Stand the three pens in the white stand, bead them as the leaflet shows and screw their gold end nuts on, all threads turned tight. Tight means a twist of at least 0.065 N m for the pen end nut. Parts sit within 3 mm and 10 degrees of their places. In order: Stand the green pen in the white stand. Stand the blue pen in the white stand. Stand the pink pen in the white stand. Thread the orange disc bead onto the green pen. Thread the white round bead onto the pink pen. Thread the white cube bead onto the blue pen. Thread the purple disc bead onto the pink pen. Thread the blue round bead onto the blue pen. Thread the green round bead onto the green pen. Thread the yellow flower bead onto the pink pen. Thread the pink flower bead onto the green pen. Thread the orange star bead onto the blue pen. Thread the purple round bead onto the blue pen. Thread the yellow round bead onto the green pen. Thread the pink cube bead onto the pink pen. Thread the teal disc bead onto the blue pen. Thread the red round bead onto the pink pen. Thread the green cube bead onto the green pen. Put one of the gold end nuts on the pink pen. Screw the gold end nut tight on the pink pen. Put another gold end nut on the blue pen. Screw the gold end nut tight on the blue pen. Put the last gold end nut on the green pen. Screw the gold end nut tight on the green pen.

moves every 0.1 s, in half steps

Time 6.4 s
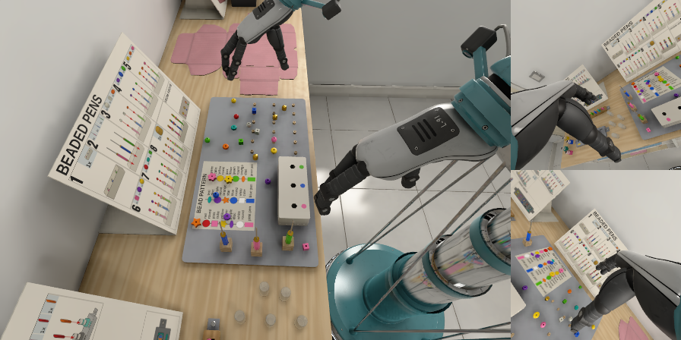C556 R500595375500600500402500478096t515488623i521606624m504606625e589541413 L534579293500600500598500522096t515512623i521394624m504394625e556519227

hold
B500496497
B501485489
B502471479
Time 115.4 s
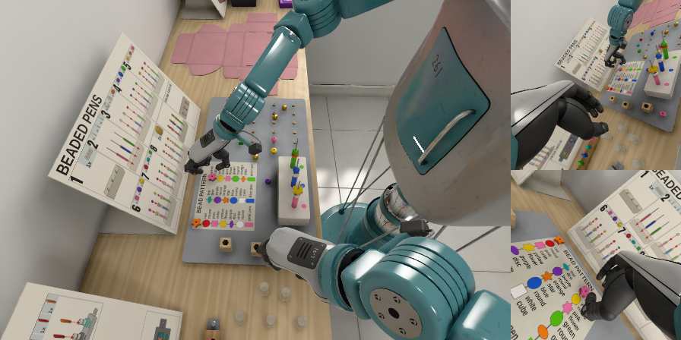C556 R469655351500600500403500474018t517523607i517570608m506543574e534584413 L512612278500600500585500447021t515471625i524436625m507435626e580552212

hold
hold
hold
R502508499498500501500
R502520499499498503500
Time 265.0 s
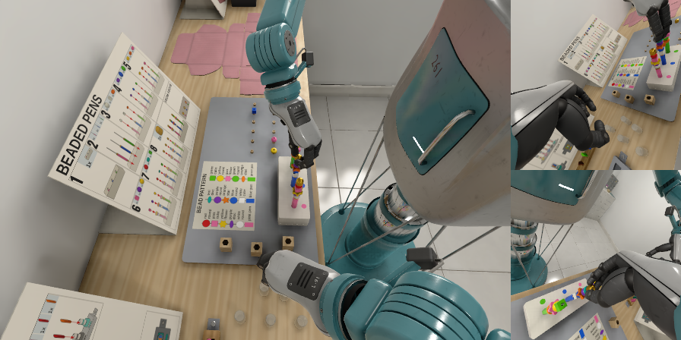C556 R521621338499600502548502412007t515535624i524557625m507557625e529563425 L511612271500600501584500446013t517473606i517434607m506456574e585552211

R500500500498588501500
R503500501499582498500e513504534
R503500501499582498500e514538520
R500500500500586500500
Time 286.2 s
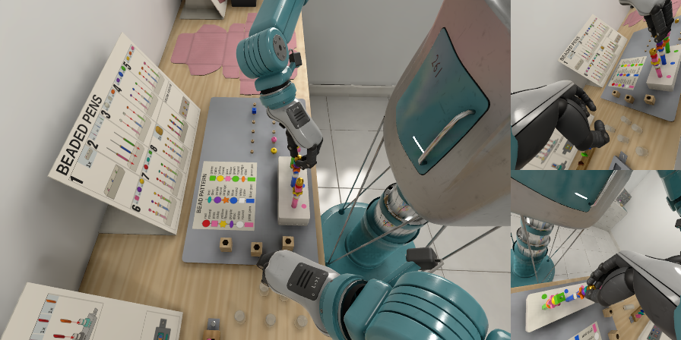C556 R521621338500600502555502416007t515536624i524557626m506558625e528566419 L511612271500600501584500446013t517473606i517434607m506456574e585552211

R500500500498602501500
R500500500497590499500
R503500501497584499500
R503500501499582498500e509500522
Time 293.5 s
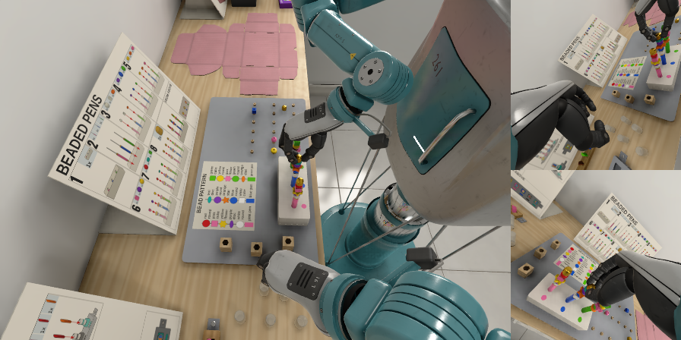C556 R522621338500600499401500512005t516536624i524557625m506556625e531577407 L511612271500600500584500447013t517473606i517434607m506456574e585552211

Re495490498
R500500500t502513496i498492498m500495498
Rt501505499i499497499m500498499e495482498
Rt500499500i500501500m500501500e494478496
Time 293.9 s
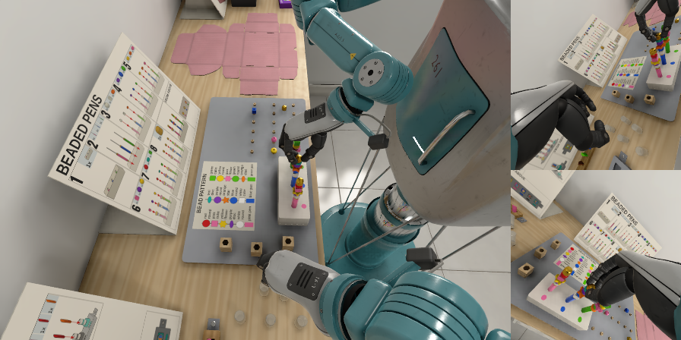C556 R522621338500600499401500512006t516536624i525557626m506556625e530575406 L511612271500600500584500446013t517473606i517434607m506456574e585552211

Rt500499500m500501500
Rt500499500i500502500m500502500e495484498
R500500500499500498500t500498500i500502500m500502500
Rt500496500i500505500m500505500
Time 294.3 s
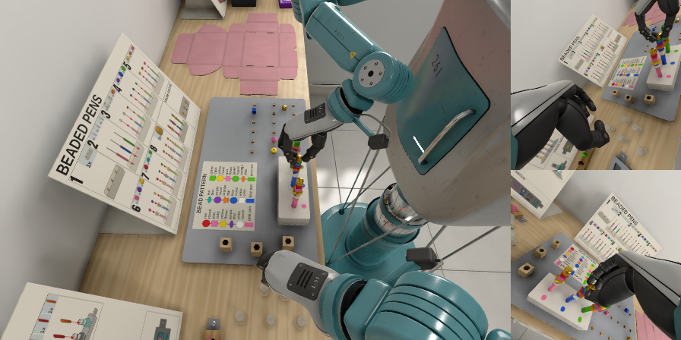C556 R522621338501600499401501512011t515534625i525560626m506559625e529572406 L511612271500600500584500446013t517473606i517434607m506456574e585552211

Ri499505500
Ri499503500
hold
R500494500
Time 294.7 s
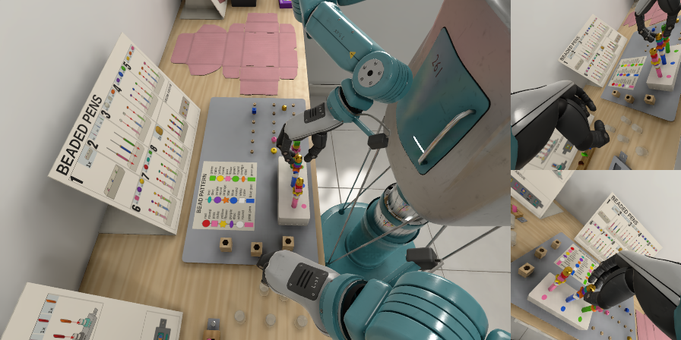C556 R522621338501600499401501512018t515530625i524564626m506563625e529572406 L511612271500600500584500447013t517473606i517434607m506456574e585552211

R500482500e494480496
R496466506500496500500t500498500i500501500m501502500e488454508
R491452518500486500500e487432527
R488450538500476500500e493436562
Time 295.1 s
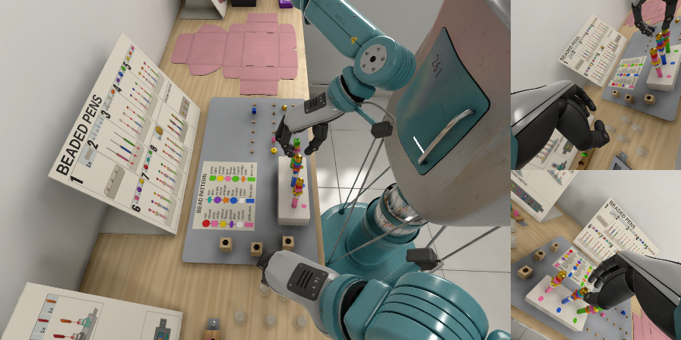C556 R521615339501600499400501507020t515529625i524564626m507564625e527563409 L511612271500600501584500447013t517473606i517434607m506456574e585552211

R485460564500468500500e506454597
R484476580500466500500e521470622
R489492589500464500500e538492629
R491508589502462499500e553506632
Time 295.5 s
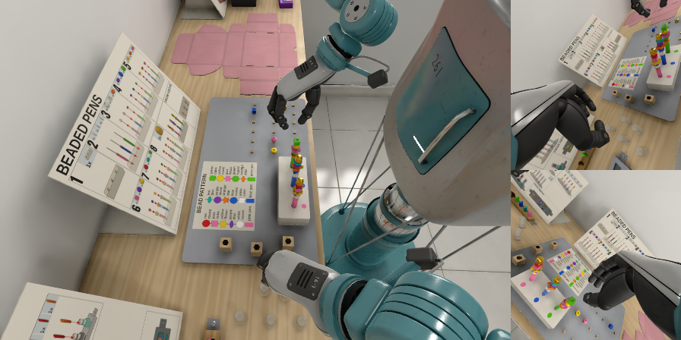C556 R518609355501600499401500483021t515529625i524565626m507565625e531557432 L511612271500600501584500446013t517473606i517434607m506456574e585552211

R493520589500462500500e567504630
R495530588500464500500
R498536586500464500500
R501540582500464500500
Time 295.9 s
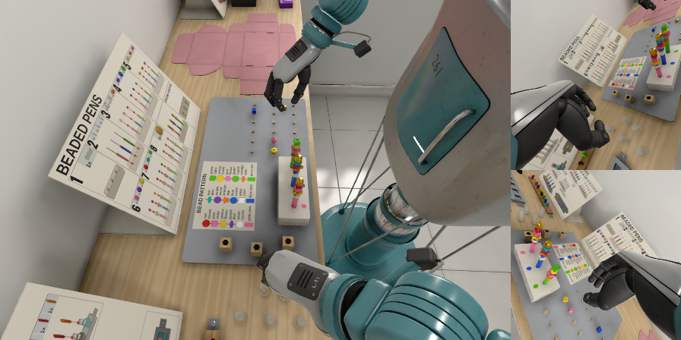C556 R517615373501600500410500457021t515529625i524565626m507565625e546558457 L511612271500600501584500446013t517473606i517434607m506456574e585552211

R502546580500462500500
R503550577501462497500
R504554574499464498500
R505556572500464500500
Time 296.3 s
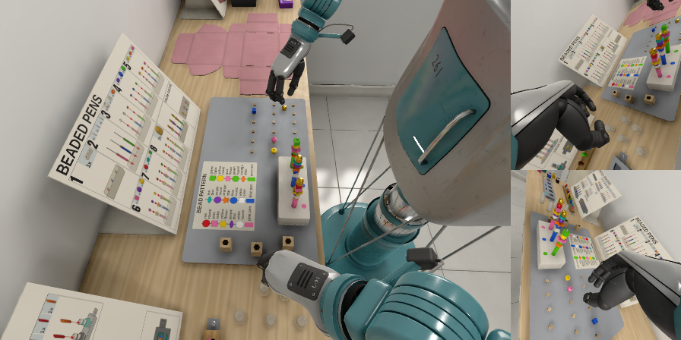C556 R518624388501600500423501436021t515529625i524565626m507565625e563558471 L511612271500600501584500446013t517473606i517434607m506456574e585552211

R506560571500462500500
R507564568500462500500e527490513
R507566563500462500500
R507564559501464502500
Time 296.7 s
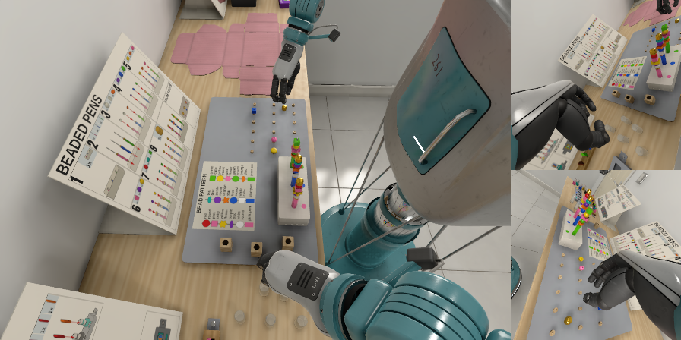C556 R519639404502600500446501416021t515529625i524565626m507565625e570556474 L511612271500600500584500447013t517473606i517434607m506456574e585552211

R508560552501468502500
R509550540500474500500
R506532526500480500500
R505518513
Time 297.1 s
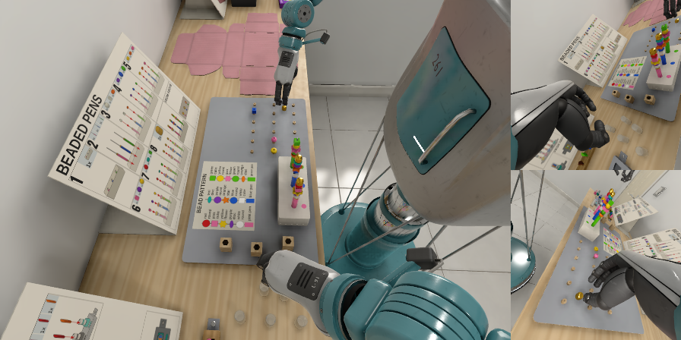C556 R521649413501600500462500407021t515529625i524565626m507565625e571560474 L511612271500600500584500447013t517473606i517434607m506456574e585552211

hold
R500500500500498500500
hold
hold
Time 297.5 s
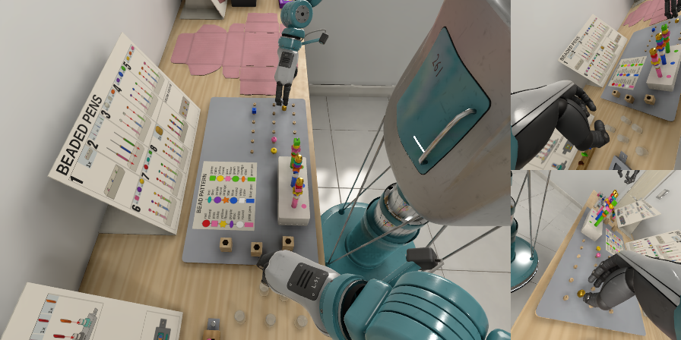C556 R521650414501600500464500407021t515529625i524565626m507565625e571560474 L511612271500600500584500447013t517473606i517434607m506456574e585552211

R502510499
R503520501501500502500
R501532502
R501536502
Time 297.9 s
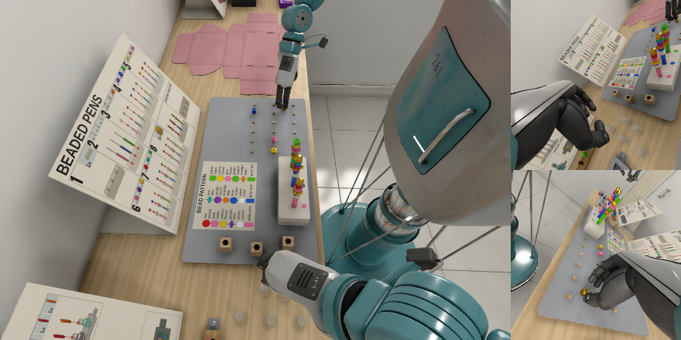C556 R521654414500600501464501407021t515529625i524565626m507565625e570562474 L511612271500600500584500447013t517473606i517434607m506456574e585552211

R503532501
R500522500
R500510500
hold
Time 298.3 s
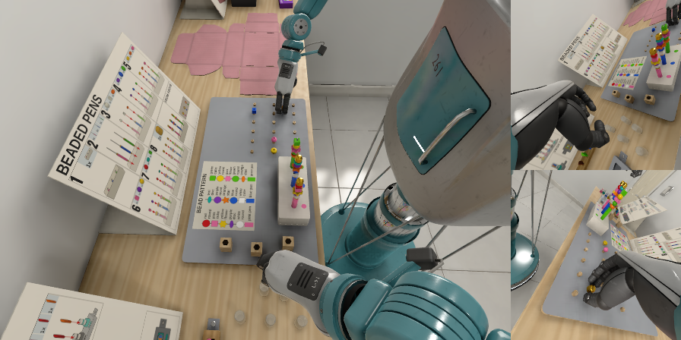C556 R521659414500600500464500407021t515529625i524565626m507565625e569565472 L511612271500600500584500447013t517473606i517434607m506456574e585552211

hold
Rt500504500i500496500m500497500
Rt500506500i500494500m500495500
Rt500506500i500493500m500495500
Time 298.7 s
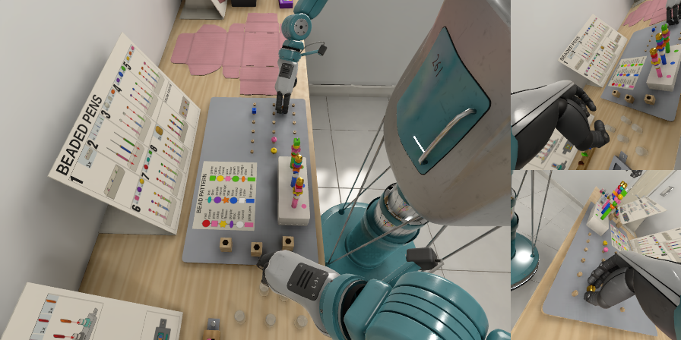C556 R521659414500600500464500407014t515533625i524561626m507562625e569565472 L511612271500600500584500447013t517473606i517434607m506456574e585552211

Rt500505500i500493500m500495500
Rt500505500i500493500m500495500
Rt500500499i500492499m500499500
R501502502500502500500t500504499i499496499m499498499
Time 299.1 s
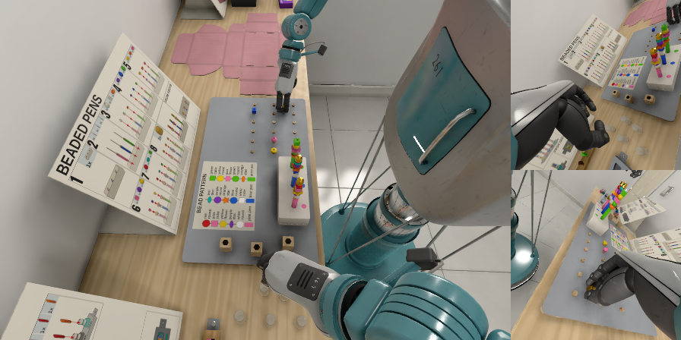C556 R521659414500600500464500407009t515534625i525555627m507559626e569565473 L511612271500600500584500447013t517473606i517434607m506456574e585552211

Rt501508497i499496498m499497498
Rt501510497i499498498
Ri499496498m500496498
Rt501507499
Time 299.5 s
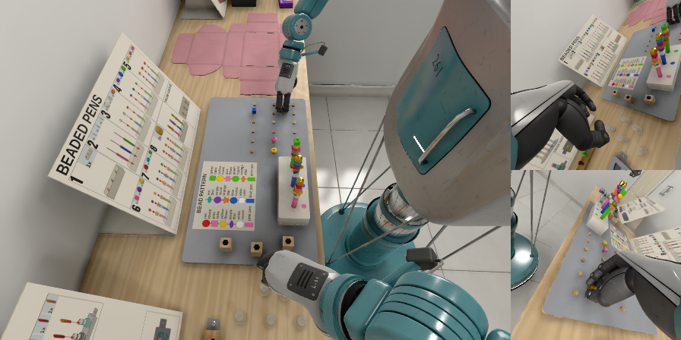C556 R521659414500600500464500407007t515536624i525556626m506559625e569565473 L511612271500600500584500447013t517473606i517434607m506456574e585552211

hold
hold
Rm500496499
R500496500
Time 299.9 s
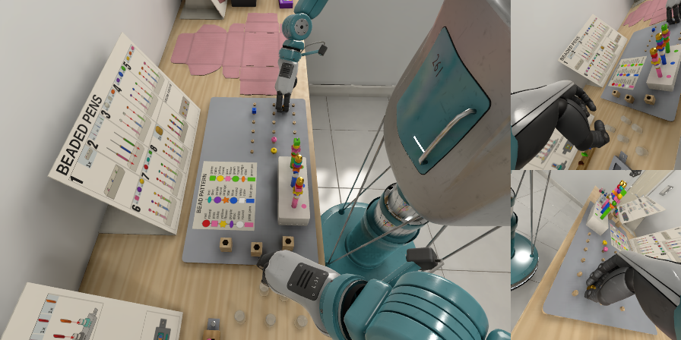C556 R521659414500600500464500407007t515536625i524556626m507559626e569565473 L511612271500600500584500447013t517473606i517434607m506456574e585552211

R500484500t500506498i499497499
R500466496500492500500
R499446489500482500500e504474507
R497430477500472500500e495470503
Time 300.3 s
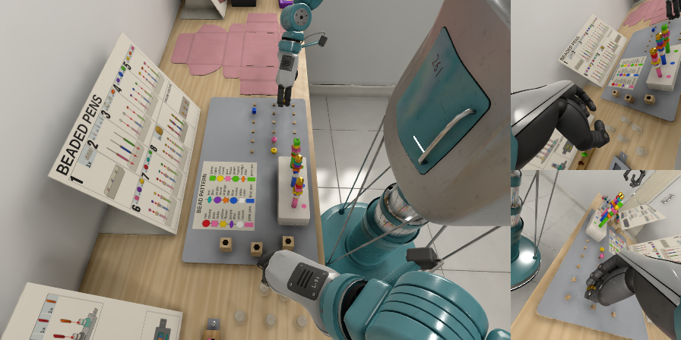C556 R521650413500600500472500404007t515535625i524556626m507559626e570561474 L511612271500600500584500447013t517473606i517434607m506456574e585552211

R499420462500466500500e488470499
R500418451500462500500t500507498
R500422442500460500500t501508497i499496499
R498428434499460498500
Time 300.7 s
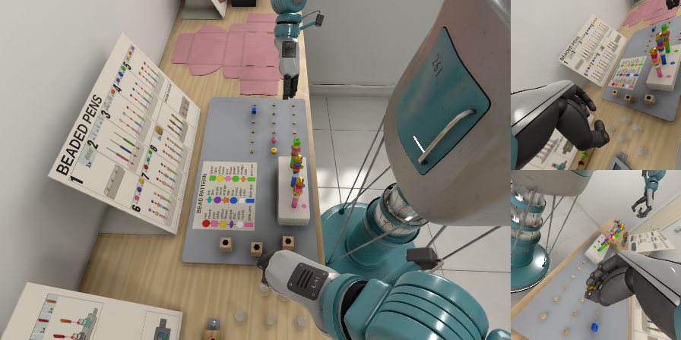C556 R521633402499600500499500400007t515536624i524556626m507559626e566556472 L511612271500600500584500447013t517473606i517434607m506456574e585552211

R498432429499460498500
R498438425500462500500m500495498e436478458
R500444420500462500500t500507499m500496498e433476451
R500450415500462500500t500505499i499497499e430480441
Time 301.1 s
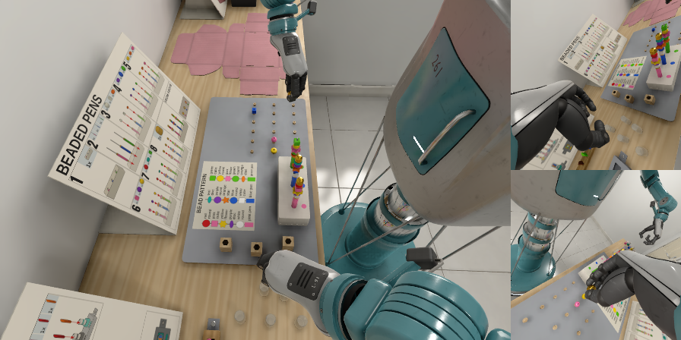C556 R521620385499600500528501404007t515535625i524555626m507559626e553551464 L511612271500600500584500447013t517473606i517434607m506456574e585552211

R501458412499460498500
R503466409499460498500t501507498
R503476404500462500500
R502486407500464500500t501508498e440498412
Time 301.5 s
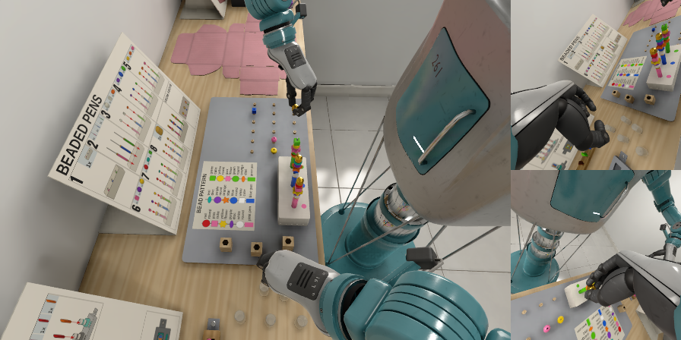C556 R522614366500600500554501416007t515535625i524555626m507558625e539550448 L511612271500600500585500447013t517473606i517434607m506456574e585552211

R503498413498466501500e450502409
R503504429498472501500t501509498
R503506452498482501500t501508498
R504508476500466500500i499496499m499495498
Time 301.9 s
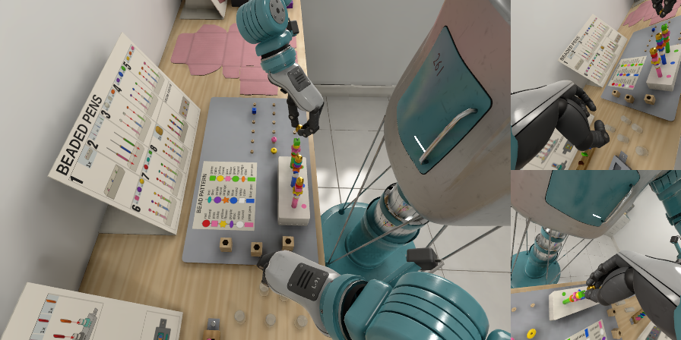C556 R522614353500600500570500428007t515536625i524556626m507559626e531551432 L511612271500600500584500446013t517473606i517434607m506456574e585552211

R500504491500430500500t500507498i499497499m499496498e478510435
R499500498500402500500t500506498e476506412
R499498498501392502500
R500498500501390502500t501507498e488498405
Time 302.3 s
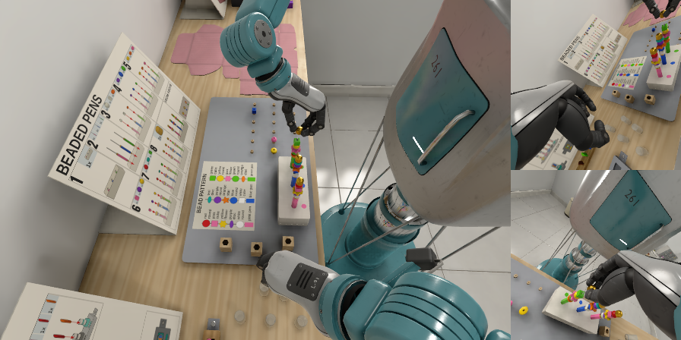C556 R522614352499600499600500491007t515535625i524556626m506558625e526553416 L511612271500600500585500447013t517473606i517434607m506456574e585552211

R501500502501390502500t501508498i499496499
R500500500502414499500
R500500500502458499500
R499502503501488502500t500507498i499497499
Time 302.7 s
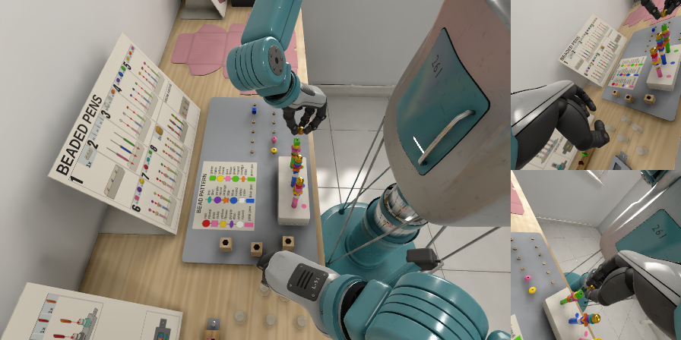C556 R522614352501600499592500539007t515535625i524556626m506559625e526553403 L511612270500600500584500447013t517473606i517434607m506456574e585552211

Rt500506498
hold
hold
R497510499m500497499
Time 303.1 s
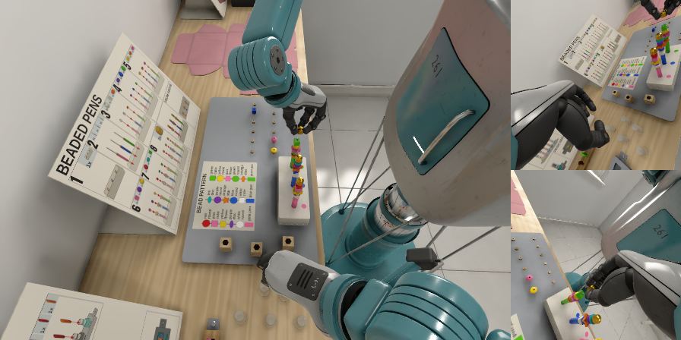C556 R522615352500600499592501539007t515535625i524556626m506559625e526553403 L511612271500600500584500446013t517473606i517434607m506456574e585552211

R496520500503500501500e501504488
R496526502e501506488
R498522501
R500518500
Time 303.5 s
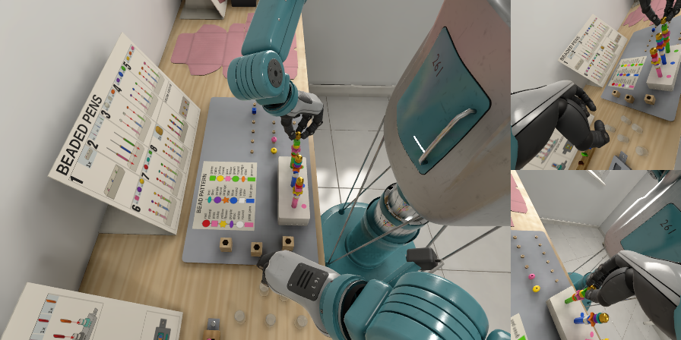C556 R522620352500600501592500539007t515535625i524556626m506559625e526555401 L511612271500600500585500447013t517473606i517434607m506456574e585552211

R500512500500502500500
R500508500
hold
hold
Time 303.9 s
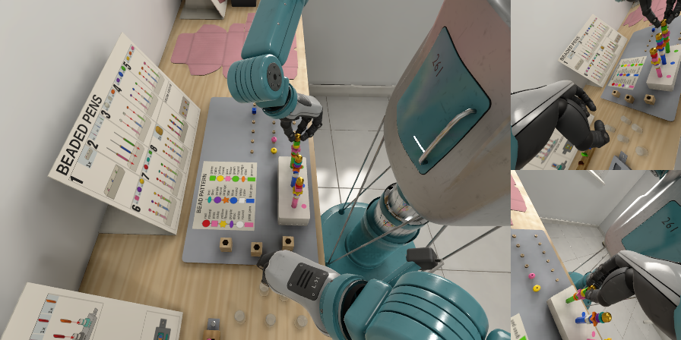C556 R522621352500600501592500538007t515535625i524556626m506559625e526556401 L511612271500600500584500447013t517473606i517434607m506456574e585552211

R500500500500544500500t501508498m500496499
R500500500500590500500t501509497i499496498m500495498e500508567
R499502503500610500500
R498500501498612501500t501510497m500494498e509500598
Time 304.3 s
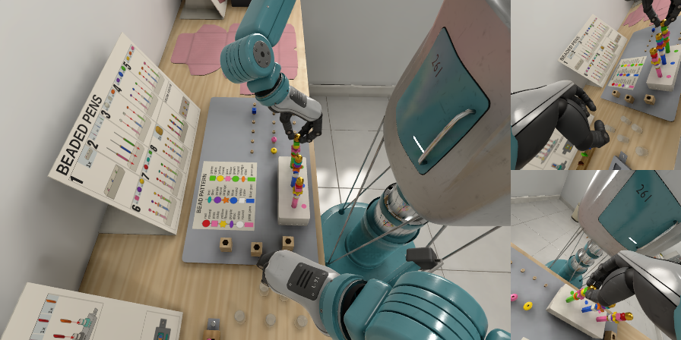C556 R522621352500600501598501478007t514536624i524555625m506559625e526557412 L511612271500600500584500446013t517473606i517434607m506456574e585552211

R498500501498612501500t501511497i499495499
R498500501499612498500t502512496m500494497e525488599
R498500501497612499500m500493497
R500500500498610501500i499495498e529466580
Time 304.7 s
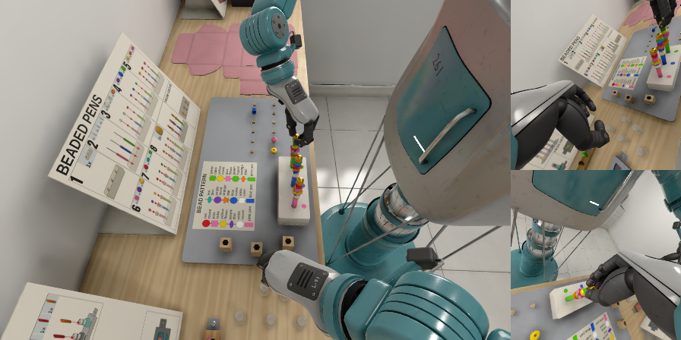C556 R521621352500600501551501414006t515536624i524555626m507559625e531554432 L511612271500600500584500447013t517473606i517434607m506456574e585552211

R500500500497592499500e520450548
R500500500497570499500
R500500500498560501500e507436505
R500500500500556500500
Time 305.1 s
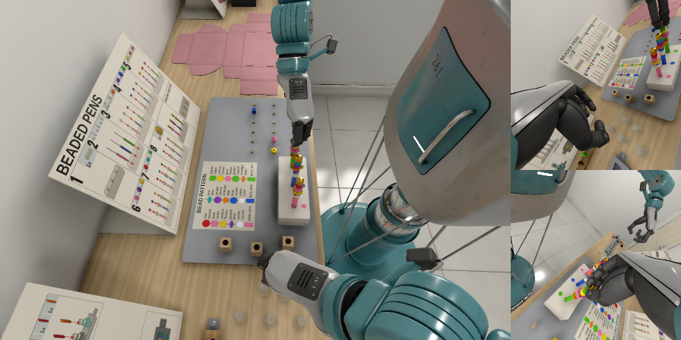C556 R521621352500600500501500400006t515536624i524555626m507559625e534543439 L511612271500600500584500447013t517473606i517434607m506456574e585552211

R501500502499550498500e502426477
R503500501499544498500
R503500501499542498500
R500500500500544500500t501510497m499494497
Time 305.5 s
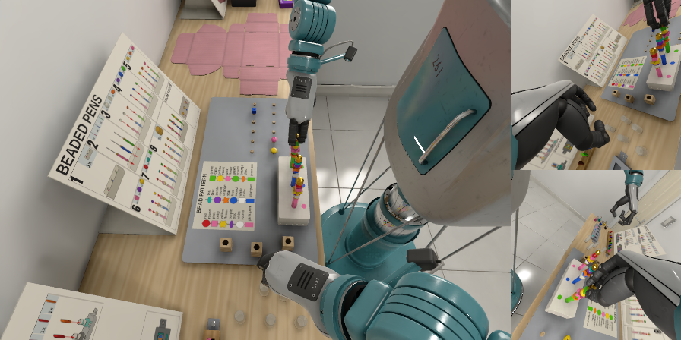C556 R522621352501600500473500404006t515536624i524555626m507559625e534536437 L511612270500600501584500447013t517473606i517434607m506456574e585552211

R498500501500546500500
R499502498500568500500t501511497m499493497e497560508
R497500499501594502500
R497500499501608502500
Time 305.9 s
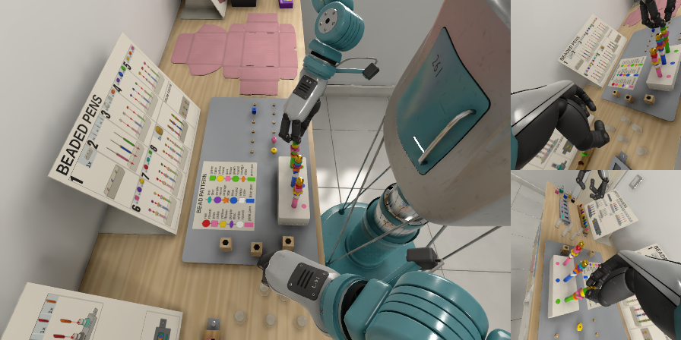C556 R522621352501600500424501435006t515536624i524555626m506558625e533549439 L511612271500600500584500447013t517473606i517434607m506456574e585552211

R497500499498612501500e471556429
R500500500498612501500
R502500499501606502500t501509497i499496499m500495498e475542401
R502500499503572501500t500504499i500499499m500498499
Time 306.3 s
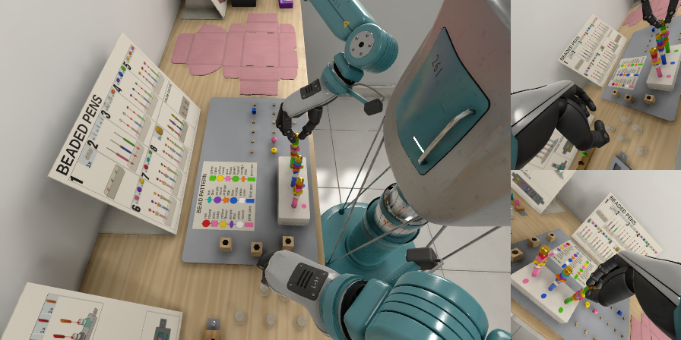C556 R522621352500600498400500506006t515536624i524555626m506559625e528560423 L511612271500600500585500447013t517473606i517434607m506456574e585552211

Rt500499500i500501500m500501500
R500500500502506499500t500499500m500501500
R501500502502496499500t500498500i500502500m500502500
R500502500502458499500t500498500i500502500m500502500
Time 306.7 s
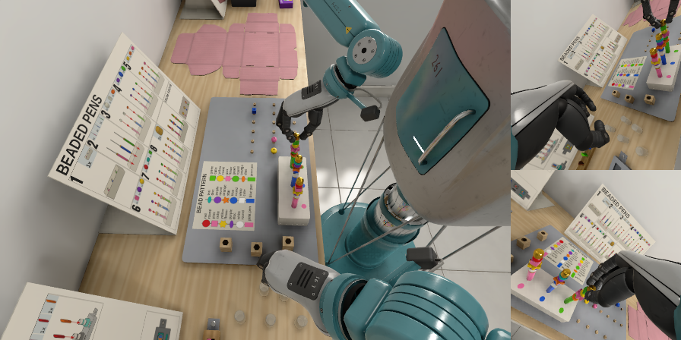C556 R522621352500600499401500512010t514534625i524557626m506560626e527561419 L511612271500600500584500446013t517473606i517434607m506456574e585552211

R500502500500416500500t501495500i500506500m500505500e515462575
R499500503500394500500i500507500m500503500
R501498502500388500500t501498500i500505500m500501500e532454589
R502500499499386498500e530446572
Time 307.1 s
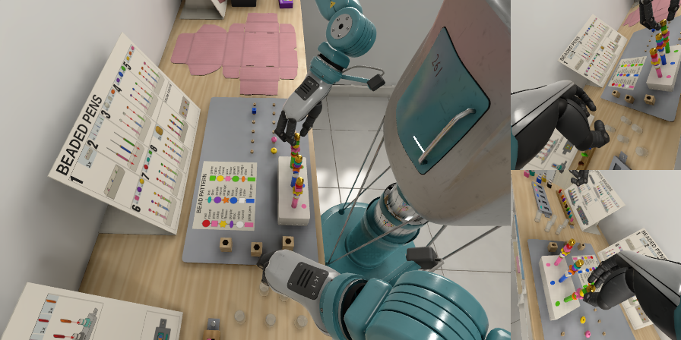C556 R522621352500600501422501438020t515529625i524563626m506564626e532553435 L511612271500600500584500446013t517473606i517434607m506456574e585552211

R502500499499390498500t500501500
R500498500497414499500e510432511
R497496499496440500500
R499498498497454499500
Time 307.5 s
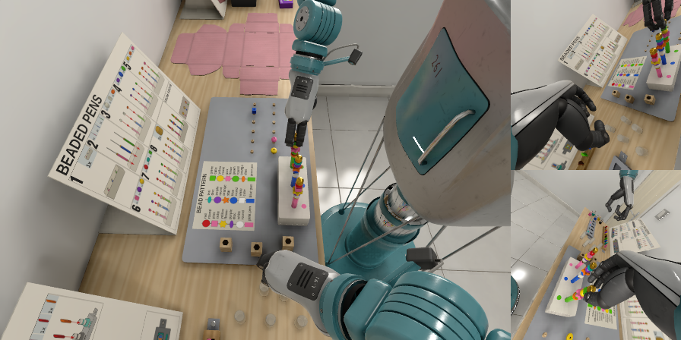C556 R522621352501600500468500405019t515530625i524564626m506563626e534540439 L511612271500600500584500447013t517473606i517434607m506456574e585552211

R500500500499460498500
R496498502500462500500e497462472
R496498500501458502500e496518502
R500500500500450500500e497576526
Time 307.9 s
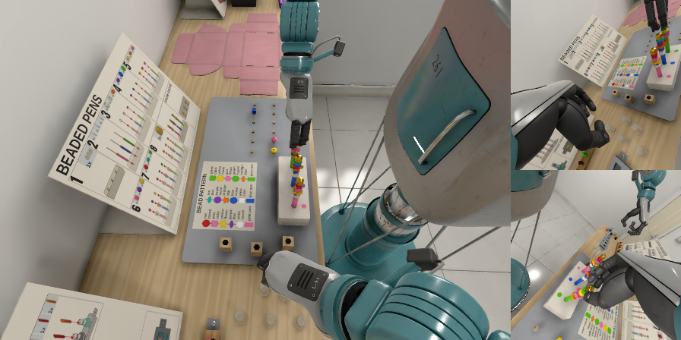C556 R521621352500600501498501400019t515530625i524564626m506563626e533534435 L511612270500600500584500447013t517473606i517434607m506456574e585552211

R503502501499444498500e498596528
R501502502500442500500e498594514
R500500500500432500500
R500498500500410500500
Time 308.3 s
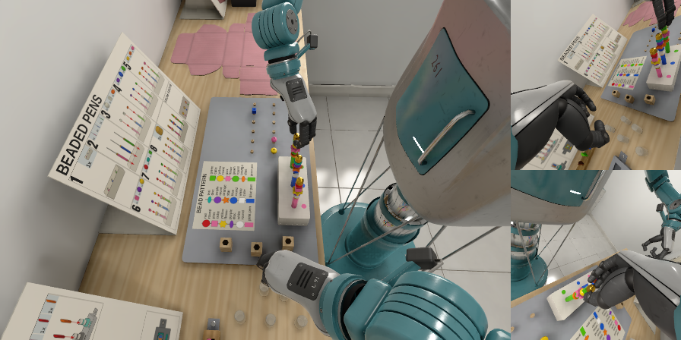C556 R522621352501600501544500410019t515530625i524564626m506563626e533552438 L511612271500600500584500447013t517473606i517434607m506456574e585552211

R499500498500394500500
R499502498500390500500e472522409
R499502498500388500500
R502500499501388502500e481498395
